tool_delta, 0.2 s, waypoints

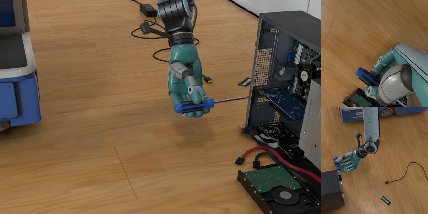R 91 483 915, 35 21 -91, -14 98 17, 18, tips 19 38 148, 25 75 149, 5 74 150, -15 72 144, -33 70 130. Camera 573, 1 47 88, 100 -3 0

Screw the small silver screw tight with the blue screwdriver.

R501500499500500500485t500513496i500492498m500496498r500498500l500500500
